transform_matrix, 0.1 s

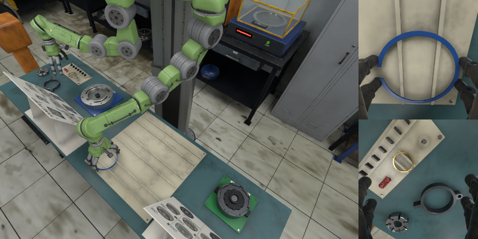R 154 -644 110, 0 0 -100, 89 45 0, 126, tips 18 -74 147, 18 74 147, -18 74 147, -18 -74 147. L 565 -102 14, 0 0 -100, 94 -34 0, 110, tips 19 63 147, 18 -63 147, -18 -63 146, -18 64 147. Base. Camera 893 348 917, -60 -17 -78, -34 94 5
right matrix: -0.448 0.894 0.003 0.154 0.894 0.448 -0.001 -0.644 -0.002 0.002 -1.000 0.110; gripper: 0.126; thumb: 0.018 -0.074 0.147; index: 0.018 0.074 0.147; middle: -0.018 0.074 0.147; ring: -0.018 -0.074 0.147
left matrix: 0.343 0.939 0.001 0.565 0.939 -0.343 0.000 -0.102 0.000 0.001 -1.000 0.014; gripper: 0.110; thumb: 0.019 0.063 0.147; index: 0.018 -0.063 0.147; middle: -0.018 -0.063 0.146; ring: -0.018 0.064 0.147
base: 0.000 0.000 0.000

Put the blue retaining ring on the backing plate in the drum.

right matrix: -0.448 0.894 0.003 0.154 0.894 0.448 0.000 -0.644 -0.002 0.003 -1.000 0.110
left matrix: 0.343 0.939 0.001 0.565 0.939 -0.343 -0.001 -0.100 -0.001 0.002 -1.000 0.014; gripper: 0.095; thumb: 0.018 0.055 0.149; index: 0.018 -0.049 0.149; middle: -0.018 -0.047 0.149; ring: -0.018 0.048 0.149
